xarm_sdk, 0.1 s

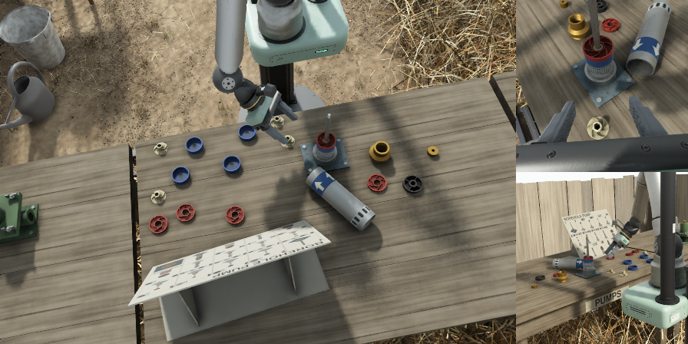R 465 -59 100, 36 61 -71, 86 -51 0, 70. Base. Camera 1102 -170 1124, -45 1 -89, 17 98 -8
arm.set_servo_cartesian([464.7, -58.9, 99.6, 179.6, -45.0, 59.8])
arm.set_gripper_position(541)
base.move(0.0, 0.0, 0.0)

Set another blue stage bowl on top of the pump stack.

arm.set_servo_cartesian([441.9, -100.0, 86.7, 179.7, -44.9, 59.8])
base.move(0.0, 0.1, 0.0)
